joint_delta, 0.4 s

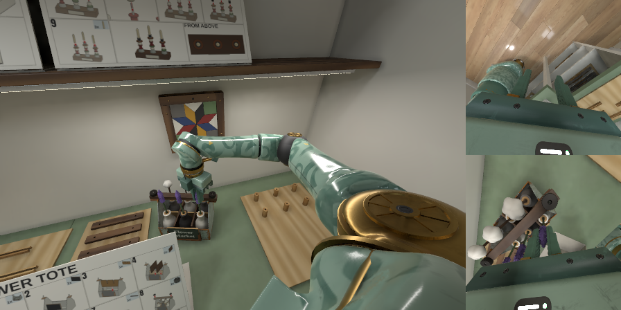R joints 75 48 -75 100 -140 112 -90, 473 -255 1016, 1 0 -100, -98 -22 -1, 14. L joints 98 93 -106 98 -120 93 -109, 343 558 1014, 0 1 -100, 100 6 0, 48. Torso joints 409. Base. Head -45 34. Camera 106 -62 1465, 59 -59 -56, -71 -71 0

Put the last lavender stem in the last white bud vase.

R500499500499500500500517 B500500500 E500500
